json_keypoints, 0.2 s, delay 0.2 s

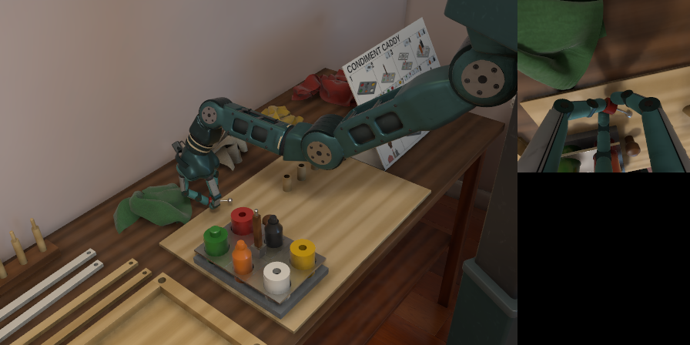R 505 374 47, -3 -11 -99, -24 -96 11, 12, tips 0 -5 146, 18 10 152, -15 9 151. Base. Camera -532 614 887, 76 -28 -59, -37 -93 -5
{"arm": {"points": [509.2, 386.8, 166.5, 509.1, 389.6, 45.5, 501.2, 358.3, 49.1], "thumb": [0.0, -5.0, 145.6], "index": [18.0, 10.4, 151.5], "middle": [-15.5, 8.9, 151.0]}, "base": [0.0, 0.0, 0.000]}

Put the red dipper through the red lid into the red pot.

{"arm": {"points": [499.0, 354.0, 211.0, 496.9, 379.9, 93.4, 493.4, 360.4, 90.9], "thumb": [0.0, -3.4, 144.9], "index": [-3.5, -1.6, 139.0], "middle": [5.0, -2.6, 138.6]}, "base": [-0.2, 0.0, 0.000]}
